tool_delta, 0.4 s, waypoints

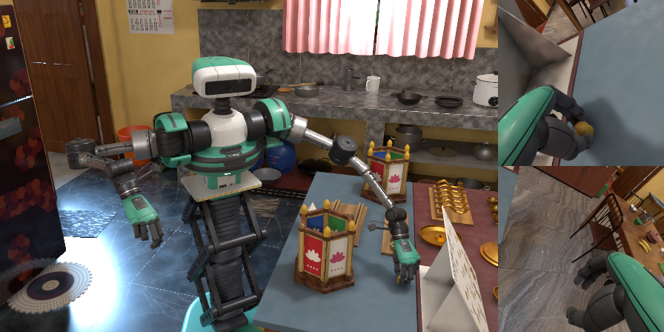R -294 700 1077, 0 100 0, 67 0 -74, 34, tips 15 22 124, 24 71 125, 6 71 125, -10 40 66, -21 39 60. L 519 1006 1282, -1 100 0, -20 0 98, 16, tips 15 -33 125, 21 -64 127, 4 -64 127, -10 -40 66, -21 -39 59. Base. Camera 1031, -1 40 92, 100 2 0

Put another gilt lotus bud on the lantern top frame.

R500500500500500500501t500500500i500500500r500500500l501500499 L500501485500500500485t500487496i500506499m501506497r500500499l500500500 B500500500
